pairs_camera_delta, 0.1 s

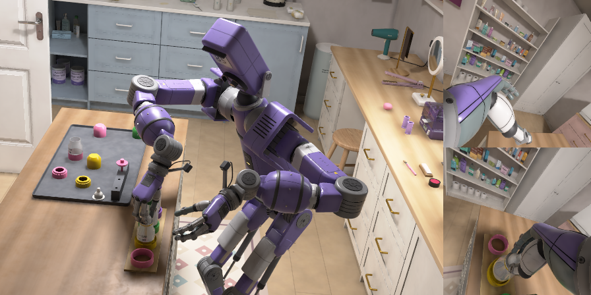R -229 214 1807, -10 88 46, -55 33 -77, 21, tips 16 27 125, 24 62 125, 6 64 125, -10 43 56. L -112 201 1550, -94 31 10, -6 -47 88, 80, tips 15 1 124, 24 -94 125, 6 -94 125, -10 -41 66. Base. Camera 1155, 10 -88 -46

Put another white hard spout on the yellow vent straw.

R: position x=+0 y=-1 z=-1 grip=-1 thumb thumb_x=+0 thumb_y=-1 thumb_z=+0 index index_x=+0 index_y=+1 index_z=+0 middle middle_x=+0 middle_y=+1 middle_z=+0 ring ring_x=+0 ring_y=+0 ring_z=+0 | L: position x=+0 y=+0 z=+0 thumb thumb_x=+0 thumb_y=+0 thumb_z=+0 index index_x=+0 index_y=+0 index_z=+1 middle middle_x=+0 middle_y=+0 middle_z=+0 ring ring_x=+0 ring_y=+0 ring_z=+0 | base forward=+0 left=+0 turn_left=+0.0
